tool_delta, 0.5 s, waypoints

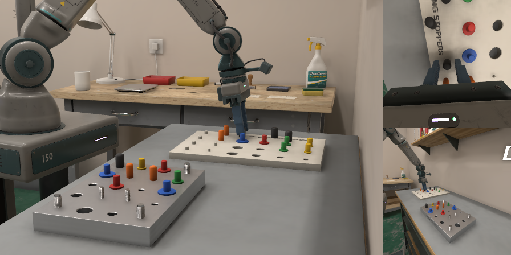R 129 275 1234, 17 98 -6, -31 0 -95, 31. Camera 315, 0 22 98, 100 0 0

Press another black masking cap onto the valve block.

R499500500500500500469
